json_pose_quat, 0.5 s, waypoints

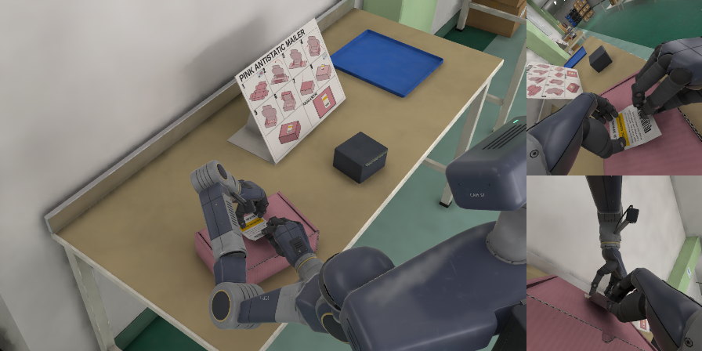R 518 228 113, 81 25 -54, 52 13 84, 0, tips 16 41 124, 21 51 125, 4 53 125, -13 47 121, -27 49 109. L 586 253 103, 0 1 -100, -48 88 1, 40, tips 15 -20 124, 21 -74 125, 4 -75 125, -12 -75 122, -27 -77 110. Base. Camera -402 513 1241, 69 -20 -69, -28 -96 1
{"right": {"position": [0.518, 0.228, 0.113], "rotation": [0.280, 0.533, 0.696, 0.392], "gripper": 0.000, "thumb": [0.016, 0.041, 0.124], "index": [0.021, 0.051, 0.125], "middle": [0.004, 0.053, 0.125], "ring": [-0.013, 0.047, 0.121], "little": [-0.027, 0.049, 0.109]}, "left": {"position": [0.586, 0.253, 0.103], "rotation": [0.002, 0.246, -0.969, -0.003], "gripper": 0.040, "thumb": [0.015, -0.020, 0.124], "index": [0.021, -0.074, 0.125], "middle": [0.004, -0.075, 0.125], "ring": [-0.012, -0.075, 0.122], "little": [-0.027, -0.077, 0.110]}, "base": [0.000, 0.000, 0.000]}

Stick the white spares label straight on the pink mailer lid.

{"right": {"position": [0.518, 0.228, 0.114], "thumb": [0.018, 0.052, 0.120], "index": [0.020, 0.043, 0.122], "middle": [0.004, 0.049, 0.123]}, "left": {"position": [0.584, 0.253, 0.082], "rotation": [0.001, 0.246, -0.969, -0.002], "ring": [-0.012, -0.076, 0.122], "little": [-0.027, -0.076, 0.110]}}
